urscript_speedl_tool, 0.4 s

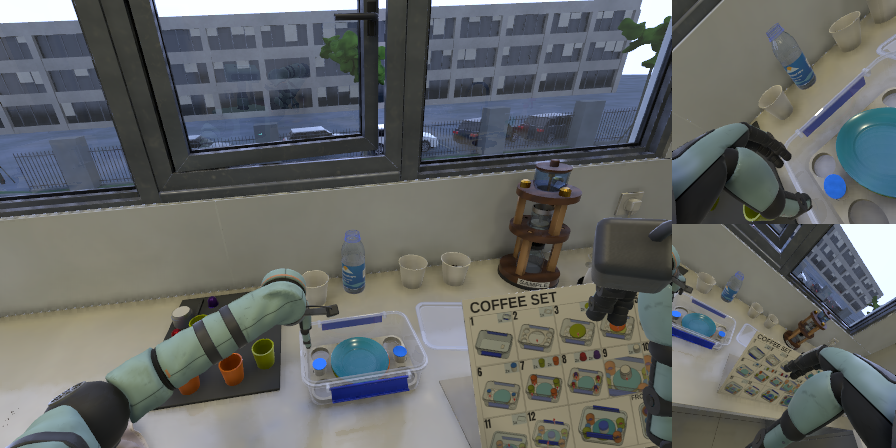R 185 181 151, 0 100 -1, 38 0 93, 81, tips 13 -10 103, 18 89 104, 3 90 105. L -89 509 518, 10 99 -3, 14 -4 -99, 41, tips 12 -13 105, 18 -66 105, 4 -67 105. Base. Camera 1393, -2 43 90, 100 5 0

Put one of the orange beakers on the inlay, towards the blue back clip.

speedl(in_tool([0.001, 0.000, 0.000, 0.00, 0.00, 0.00]), a=5) # right
rq_move(0) # right
set_thumb([0.000, 0.000, 0.000]) # right
set_index([0.000, 0.000, 0.000]) # right
set_middle([0.000, 0.000, 0.000]) # right
speedl(in_tool([-0.211, 0.001, -0.070, 0.14, -0.11, -0.03]), a=5) # left
rq_move(125) # left
set_thumb([0.000, 0.000, 0.000]) # left
set_index([0.000, 0.000, 0.000]) # left
set_middle([0.000, 0.000, 0.000]) # left
set_base([0.000, 0.000, 0.000])
